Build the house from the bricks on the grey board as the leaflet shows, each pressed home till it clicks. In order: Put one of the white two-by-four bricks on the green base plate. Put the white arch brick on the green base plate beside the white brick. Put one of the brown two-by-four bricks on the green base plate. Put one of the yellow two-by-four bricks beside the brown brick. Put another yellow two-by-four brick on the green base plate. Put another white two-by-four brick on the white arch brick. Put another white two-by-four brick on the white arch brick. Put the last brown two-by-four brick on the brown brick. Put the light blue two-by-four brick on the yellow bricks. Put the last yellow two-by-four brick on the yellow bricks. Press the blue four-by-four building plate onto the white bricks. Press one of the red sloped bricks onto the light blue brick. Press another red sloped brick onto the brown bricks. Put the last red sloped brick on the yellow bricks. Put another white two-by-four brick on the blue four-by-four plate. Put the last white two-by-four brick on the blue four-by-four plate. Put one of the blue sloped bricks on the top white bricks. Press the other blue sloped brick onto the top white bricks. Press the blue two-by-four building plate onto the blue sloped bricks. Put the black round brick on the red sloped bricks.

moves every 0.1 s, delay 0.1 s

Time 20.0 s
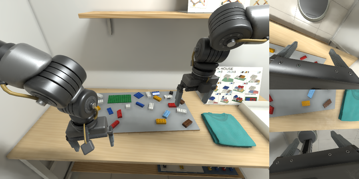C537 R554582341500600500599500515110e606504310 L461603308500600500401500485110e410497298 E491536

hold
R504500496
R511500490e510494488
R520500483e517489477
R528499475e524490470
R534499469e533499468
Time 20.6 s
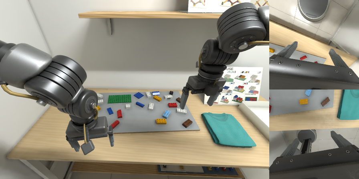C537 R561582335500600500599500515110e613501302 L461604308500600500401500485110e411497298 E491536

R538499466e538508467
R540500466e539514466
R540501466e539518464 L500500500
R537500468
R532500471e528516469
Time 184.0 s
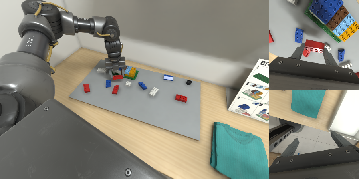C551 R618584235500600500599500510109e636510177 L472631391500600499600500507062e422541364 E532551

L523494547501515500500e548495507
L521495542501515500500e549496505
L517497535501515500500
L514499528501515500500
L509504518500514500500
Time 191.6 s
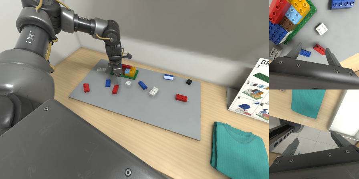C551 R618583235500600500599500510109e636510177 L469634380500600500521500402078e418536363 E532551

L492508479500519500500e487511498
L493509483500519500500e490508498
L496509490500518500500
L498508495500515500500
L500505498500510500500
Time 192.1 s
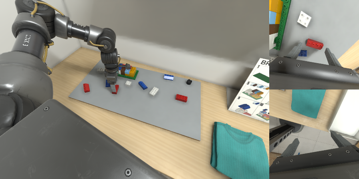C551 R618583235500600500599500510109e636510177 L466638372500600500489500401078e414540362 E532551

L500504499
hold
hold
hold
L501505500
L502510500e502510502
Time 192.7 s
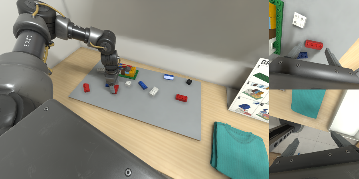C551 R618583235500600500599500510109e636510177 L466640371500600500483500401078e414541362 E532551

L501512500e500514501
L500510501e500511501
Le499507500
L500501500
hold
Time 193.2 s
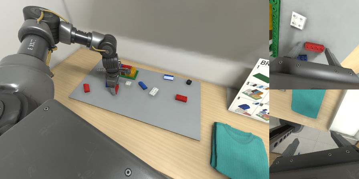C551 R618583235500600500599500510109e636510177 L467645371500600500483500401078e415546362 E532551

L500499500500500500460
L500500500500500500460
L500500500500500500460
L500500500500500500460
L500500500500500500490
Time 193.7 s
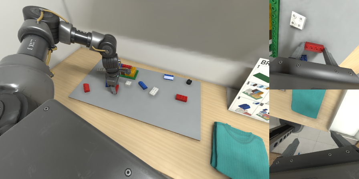C551 R618583235500600500599500510109e636510177 L466644371500600500483500401062e415545362 E532551

L500500500500500500490
L500500500500500500490
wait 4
L500496500500499500500
L500491500500496500500
L502485504500489500500
L504484510500483500500
L506485516500480500500
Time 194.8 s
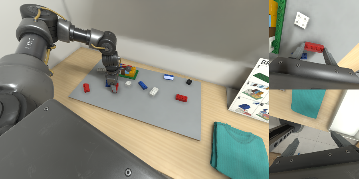C551 R618583235500600500599500510109e636510177 L467640373500600500497500400062e414543362 E532551

L508487520500480500500
L509488522500480500500
L509489523500480500500
L510490523500480500500
L509490524501479500500
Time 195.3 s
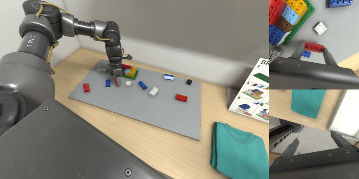C551 R618583235500600500599500510109e636510177 L472634384500600500532500405062e420541364 E532551

L509491523501480500500
L509490523500480500500
L510490523500480500500
L509490523500480500500e519495503
L510491524501479500500e521489502
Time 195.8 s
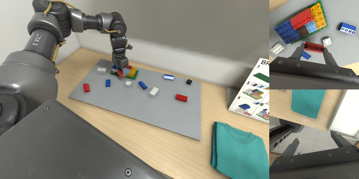C551 R618583235500600500599500510109e636510177 L476629396500600500563500422062e428540365 E532551

L509491523501479500500e523490502
L509492522501480500500e521495502
L508494520500480500500e520501502
L506498517500480500500e517504502
L504501513500480500500e512504501
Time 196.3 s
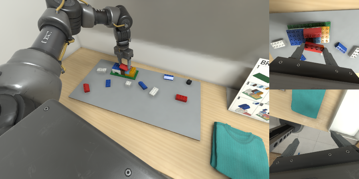C551 R618583235500600500599500510109e636510177 L480626406500600500586500449062e438538366 E532551

L503503508501481500500
L501504503501484500500
L500504500500490500500
hold
L500501500500499500500
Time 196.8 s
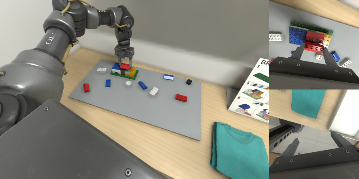C551 R618583235500600500599500510109e636510177 L481627408500600500595500470062e440540367 E532551

hold
hold
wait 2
L500505500
L499509501500499500500
L499511502
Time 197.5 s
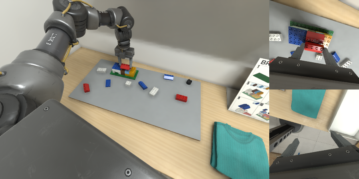C551 R618583235500600500599500510109e636510177 L481629408500600500595500470062e440541367 E532551

L500510502
L500508501
L500505500
L499502500
L498502500
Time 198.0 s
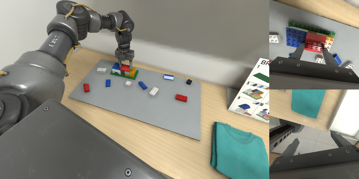C551 R618583235500600500599500510109e636510177 L481632409500600500596500471062e441543367 E532551

hold
hold
L499504500
L500506500
hold
hold
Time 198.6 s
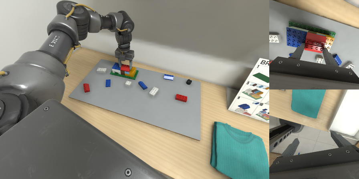C551 R618583235500600500599500510109e636510178 L481633409499600501596501470062e441543367 E532551

hold
L500503500
L500501500
L499501500
L499501501
hold
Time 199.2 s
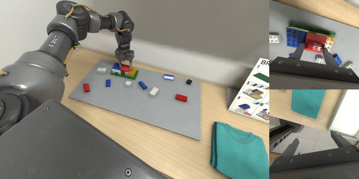C551 R618583235500600500599500510109e636510177 L481632409500600501595500470062e441543367 E532551

hold
L499501501500500499500
L499502500
L499503500
L500505500
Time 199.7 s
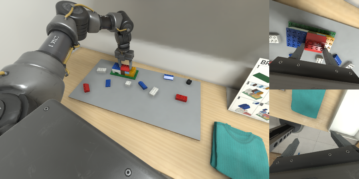C551 R618583235500600500599500510109e636510177 L480632409501600501596500470062e440543367 E532551

hold
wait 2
L500502500
L499500500500500500510
hold
L500499500
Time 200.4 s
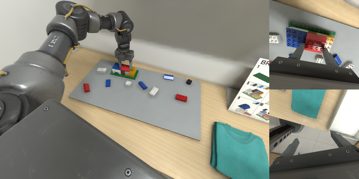C551 R618583235500600500599500510109e636510177 L481632409501600501596500470063e440543367 E532551

hold
L500498499
L500494500
L500489500
L500489500
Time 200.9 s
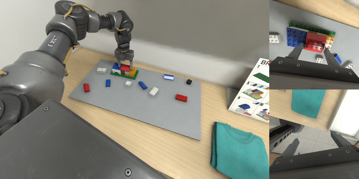C551 R618583235500600500599500510109e636510177 L480631409501600501596500470072e440542367 E532551

L500493499
hold
hold
L500500501499500500466
hold
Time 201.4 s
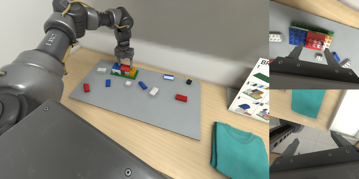C551 R618583235500600500599500510109e636510177 L481628409501600501596500470072e440541367 E532551

L500500500500500500500
hold
hold
hold
L499501500
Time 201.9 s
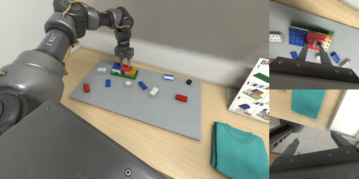C551 R618583235500600500599500510109e636510177 L481628409501600500596499470038e440541367 E532551

L499504500
L500508500
L500515500
L500519500
L500520499
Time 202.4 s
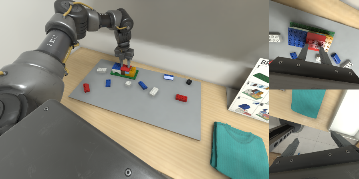C551 R618583236500600500599500510109e636510178 L481631410501600501596499470038e440543368 E532551

L500502503500500500500
L500502503
hold
hold
hold
L494496498500505500500
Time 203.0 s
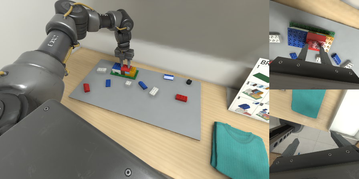C551 R618583235500600500599500510109e636510177 L481631409500600501596500470039e440542367 E532551

L486492494500509500500
L473493487500513500500
L461498480500516500540
L452503475500517500500
L448507472500517500500
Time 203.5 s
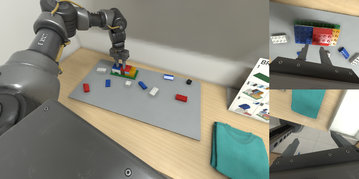C551 R618583235500600500599500510109e636510177 L469629403500600501588500452038e422540364 E532551

L448508472499517500500
L448508473499517500500
L447508472499517500500
L447508472500516500500e449505473
L447508472500516500500
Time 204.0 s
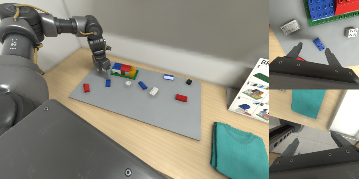C551 R618583235500600500599500510109e636510177 L442633389501600500570500429078e395542353 E532551

L449508473499516500500
L454508475499517501500
L461509479499517501500
L473510486500515500500
L483510491500512500500
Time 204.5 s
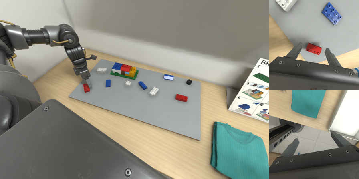C551 R618583235500600500599500510109e636510177 L420637377500600500547500412078e377548339 E532551

L492509496500508500500
L497506499
L500503500500501500500
L500501500
hold
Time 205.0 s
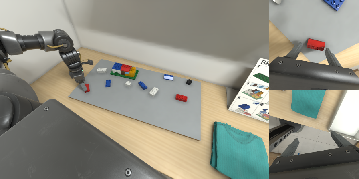C551 R618583235500600500599500510109e636510177 L417641376501600500538500408078e375549338 E532551

hold
L501502497500501500500
L502504495500503500500
L502508495
L501512498
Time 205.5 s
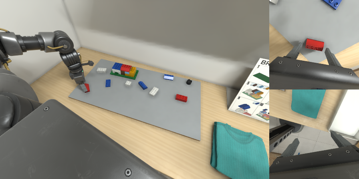C551 R618583235500600500599500510109e636510177 L417642374500600500536500407078e375550338 E532551

L500512500
L500509500
L500505500
hold
hold
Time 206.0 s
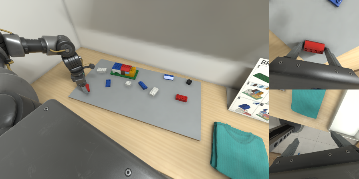C551 R618583235500600500599500510109e636510177 L417646374500600500536500407078e376550339 E532551

L500499500500500500460
L500500500500500500460
L500500500500500500460
L500500500500500500460
L500500500500500500460
L501500500500500500490
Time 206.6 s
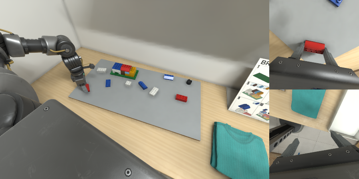C551 R618583235500600500599500510109e636510177 L417646374500600500536500407062e376550339 E532551

L500500500500500500490
L500500500500500500490
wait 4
L503491501500502500500
L508482503500505500500
L521478509500508500500
L534481515500509501500
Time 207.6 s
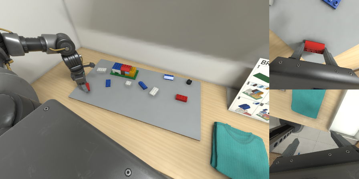C551 R618583235500600500599500510109e636510177 L419642375501600500532500405062e377549340 E532551

L546483521500510501500
L551485523500510500500
L553486524500510500500
L552486523500510500500
L552486523500510500500
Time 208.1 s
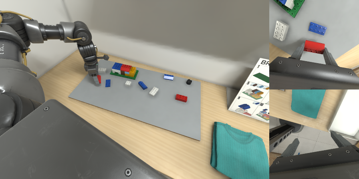C551 R618583235500600500599500510109e636510177 L442634386500600500515500401062e398542355 E532551

L552486523500510500500
L552486524500510500500
L553485524501510499500
L552486523501510500500e555488512
L550487522500510500500
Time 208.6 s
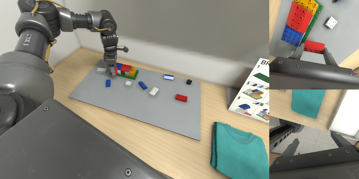C551 R618583235500600500599500510109e636510177 L468627397500600500498500400062e425538364 E532551

L548489522500510500500
L543494520501510500500
L535502516501510500500
L526509512501510500500
L514513506500509500500
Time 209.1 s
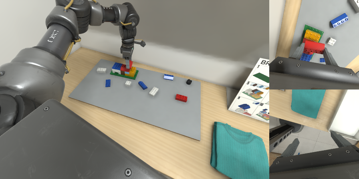C551 R618583235500600500599500510109e635510177 L490624407500600500480500402062e449537366 E532551

L506512503500508500500
L501509501500505499500
L500505500
hold
hold
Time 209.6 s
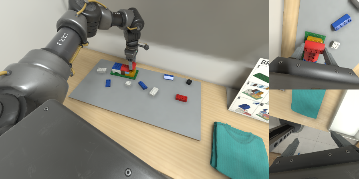C551 R618583235500600500599500510109e636510177 L493629408500600500471500404062e452540366 E532551

L500500500
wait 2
L499504500500501501500
L499509500
L499511500
L498510500
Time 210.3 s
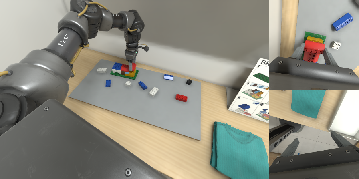C551 R618583235500600500599500510109e636510177 L492632408499600500470500405062e453541366 E532551

L498508500
L499507500
L500512500
L500517500
L500518500500500500500
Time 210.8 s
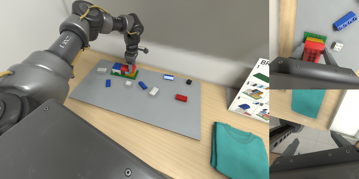C551 R618583236500600500599500510109e636510178 L492635409500600501470501405062e453544368 E532551

L500515500
L500509500
L500503500
L500502500
hold
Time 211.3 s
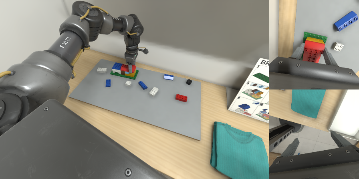C551 R618583235500600500599500510109e636510177 L492635408500600500470500404062e453543367 E532551

hold
hold
hold
L500501500500500500512
hold
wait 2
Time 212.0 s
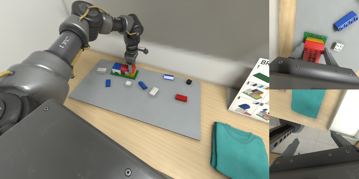C551 R618583235500600500599500510109e636510177 L492635408500600500470500404074e452544367 E532551

L500494499
L500485499500501500500
L506479493500503500500
L516480481500505500500
L526488468500507500505
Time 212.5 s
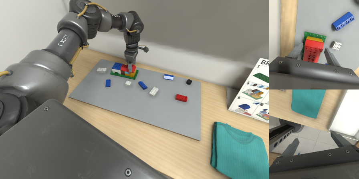C551 R618583235500600500599500510109e636510177 L493630406500600500468500405074e452539366 E532551

L533499460500508500500
L536508456499508500500
L537512455499508500500
L537513455499508500500
L537512454500508500500
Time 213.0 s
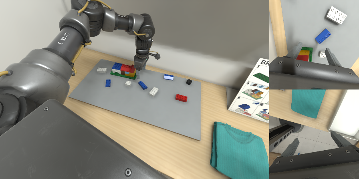C551 R618583235500600500599500510109e636510177 L510631386500600500456500410079e459540365 E532551

L534512457500507500500
L530512463500507500500
L523512472499507500500e522505495
L515512481500507500500
L508511490500505500500
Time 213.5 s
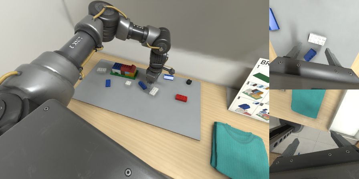C551 R618583235500600500599500510109e636510177 L525637368499600500445500417079e471543363 E532551

L503508495
L500505499
hold
hold
hold
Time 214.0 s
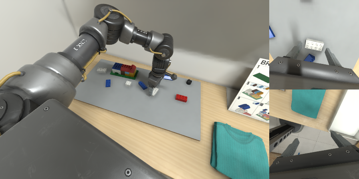C551 R618583235500600500599500510109e636510177 L526640366499600500442500419079e472545363 E532551

L500507500
L500514499
L500516499
L500512500
L500507500
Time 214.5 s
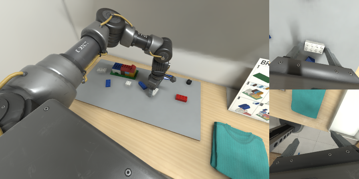C551 R618583235500600500599500510109e636510177 L526645366499600500442500419079e473548362 E532551

hold
hold
L500500500500501500460
L500500500500501500460
L500500500500500500460
L500500500500500499460
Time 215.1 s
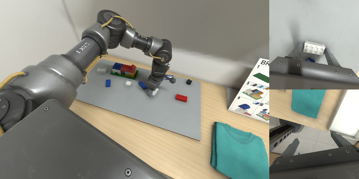C551 R618583235500600500599500510109e636510177 L526646366499600500441500419063e473549363 E532551

L500500500500500499490
L500500500500500500490
L500500500500500500490
hold
L500500500500500500500
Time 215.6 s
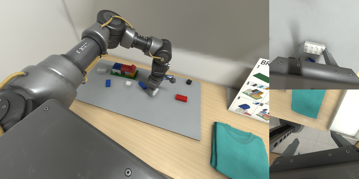C551 R618583235500600500599500510109e636510177 L527646366500600500441500419062e473549363 E532551

hold
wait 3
L499490500500498500500
L498480502500497500500
L491470508500496500500
L482467514500496500500
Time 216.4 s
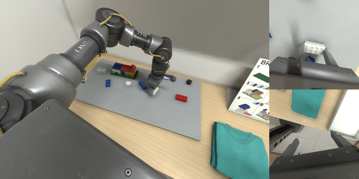C551 R618583235500600500599500510109e636510177 L526641367500600500443500418062e470544363 E532551

L472470523500495500500
L464477531500495500500
L460486535500495500500
L459491536500495500500
L458493537500495500500
